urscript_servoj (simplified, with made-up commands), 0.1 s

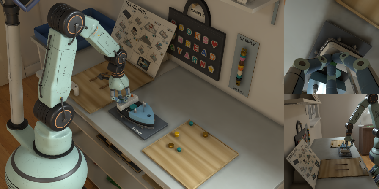R joints -6 2 133 -4 32 11, 324 32 88, 7 -1 -100, 100 -3 7, 4, tips 0 -8 146, 9 5 147, -10 5 147. Torso joints 245. Base. Camera -560 -1107 1261, 52 58 -62, 75 -66 0
servoj([-0.1066, 0.0337, 2.3261, -0.0638, 0.5567, 0.1927])
rq_move(248)
set_thumb([0.000, -0.008, 0.146])
set_index([0.009, 0.005, 0.147])
set_middle([-0.010, 0.005, 0.147])
set_torso([0.245])
set_base([0.000, 0.000, 0.0000])

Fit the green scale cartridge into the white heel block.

servoj([-0.1054, 0.0354, 2.3276, -0.0608, 0.5526, 0.1894])
rq_move(250)
set_thumb([0.000, -0.009, 0.146])
set_index([0.010, 0.005, 0.147])
